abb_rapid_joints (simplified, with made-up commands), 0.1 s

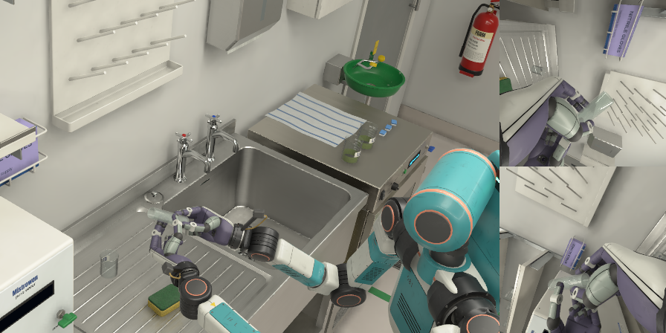R joints 3 18 8 125 -17 -33 133, 541 -326 419, 89 36 27, 39 -92 -6, 20, tips 16 26 122, 24 61 123, 6 61 123, -8 28 64, -17 31 56. L joints 69 -2 -75 59 -20 21 -131, 575 -306 435, -19 -82 54, -59 53 60, 23, tips 15 -26 122, 24 -64 123, 6 -64 123, -9 -31 77, -18 -32 69. Torso joints 607. Camera 812 1019 1511, -25 -79 -55, -97 21 13
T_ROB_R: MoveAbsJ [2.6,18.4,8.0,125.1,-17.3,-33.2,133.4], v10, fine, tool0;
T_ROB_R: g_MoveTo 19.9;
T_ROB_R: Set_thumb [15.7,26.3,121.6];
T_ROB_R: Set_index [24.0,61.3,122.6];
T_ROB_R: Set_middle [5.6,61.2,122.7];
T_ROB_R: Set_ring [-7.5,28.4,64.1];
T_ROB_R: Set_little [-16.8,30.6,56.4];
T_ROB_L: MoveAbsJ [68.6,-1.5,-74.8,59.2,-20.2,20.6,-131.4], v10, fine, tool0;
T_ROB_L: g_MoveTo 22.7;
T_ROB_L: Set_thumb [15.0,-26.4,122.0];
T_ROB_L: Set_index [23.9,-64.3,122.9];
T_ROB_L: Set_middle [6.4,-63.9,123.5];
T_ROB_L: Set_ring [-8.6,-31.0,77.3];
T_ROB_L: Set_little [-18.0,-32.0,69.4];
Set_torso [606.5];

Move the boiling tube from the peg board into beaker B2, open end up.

T_ROB_R: MoveAbsJ [2.6,18.5,8.0,125.1,-17.2,-33.3,133.4], v10, fine, tool0;
T_ROB_R: g_MoveTo 6.3;
T_ROB_R: Set_thumb [16.3,28.3,121.1];
T_ROB_R: Set_index [24.0,61.3,122.1];
T_ROB_R: Set_middle [5.6,60.1,121.6];
T_ROB_R: Set_ring [-7.9,28.4,63.4];
T_ROB_R: Set_little [-16.3,30.8,57.4];
T_ROB_L: MoveAbsJ [68.6,-1.6,-74.7,59.2,-20.2,20.7,-131.4], v10, fine, tool0;
T_ROB_L: g_MoveTo 7.0;
T_ROB_L: Set_thumb [17.1,-43.9,116.9];
T_ROB_L: Set_index [22.7,-56.9,122.0];
T_ROB_L: Set_middle [5.7,-54.5,120.6];
T_ROB_L: Set_ring [-8.6,-30.0,73.3];
T_ROB_L: Set_little [-16.6,-31.2,66.1];
